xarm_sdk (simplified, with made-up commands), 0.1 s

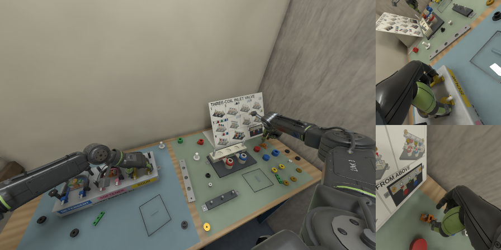R 448 -703 902, 0 0 -100, 12 -99 0, 16, tips 15 25 124, 15 69 125, 6 44 74, -10 40 66, -21 39 59. L 489 45 920, 12 0 -99, 0 100 0, 49, tips 17 -4 125, 16 -90 126, 6 -45 62, -11 -43 56, -22 -42 51. Base. Camera 104 -35 1455, 73 -29 -61, -37 -93 0
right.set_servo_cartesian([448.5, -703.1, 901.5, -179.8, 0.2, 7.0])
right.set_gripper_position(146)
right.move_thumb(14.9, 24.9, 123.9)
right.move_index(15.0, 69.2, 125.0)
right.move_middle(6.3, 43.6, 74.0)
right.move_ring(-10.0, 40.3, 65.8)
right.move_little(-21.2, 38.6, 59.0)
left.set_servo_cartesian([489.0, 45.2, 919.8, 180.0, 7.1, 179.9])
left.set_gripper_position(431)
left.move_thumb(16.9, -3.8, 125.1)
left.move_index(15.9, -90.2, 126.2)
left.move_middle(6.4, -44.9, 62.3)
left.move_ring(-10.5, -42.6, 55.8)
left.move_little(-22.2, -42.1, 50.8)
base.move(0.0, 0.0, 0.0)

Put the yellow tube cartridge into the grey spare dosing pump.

right.set_servo_cartesian([448.7, -703.0, 901.5, -179.8, 0.2, 7.0])
right.set_gripper_position(141)
right.move_thumb(14.8, 24.8, 123.9)
right.move_index(14.9, 68.8, 125.0)
right.move_middle(6.4, 43.5, 73.9)
right.move_ring(-10.0, 40.2, 64.9)
right.move_little(-20.5, 38.7, 58.2)
left.set_servo_cartesian([488.4, 45.9, 914.8, 180.0, 7.2, 179.9])
left.set_gripper_position(298)
left.move_thumb(18.7, -37.5, 121.1)
left.move_index(18.0, -56.6, 122.3)
left.move_middle(6.4, -44.9, 62.2)
left.move_ring(-10.7, -42.8, 55.4)
left.move_little(-21.8, -42.2, 50.9)
base.move(0.1, 0.0, 0.0)
